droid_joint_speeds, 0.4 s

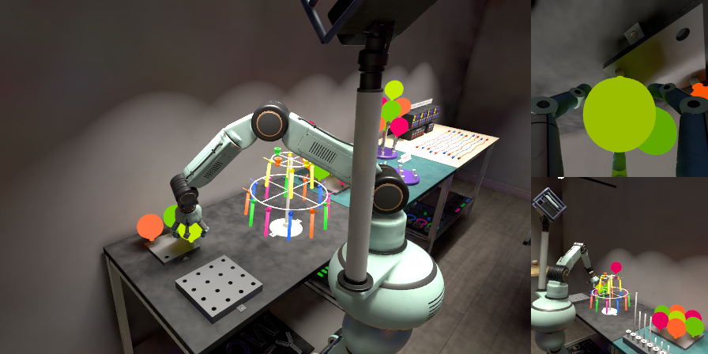R joints -38 52 82 -46 44 50, 539 298 873, 37 -28 -89, 88 41 23, 85, tips 0 -50 146, 44 25 146, -44 25 147. Torso joints 305. Base. Camera -385 866 1579, 63 -65 -42, -70 -71 4

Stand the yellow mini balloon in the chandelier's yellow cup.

[0.00, -0.11, 0.05, 0.05, 0.05, -0.06, 0.51, 0.000, 0.000, 0.000, 0.000, 0.000, 0.000, 0.000, 0.000, 0.000, 0.000, 0.000, 0.000, 0.000]
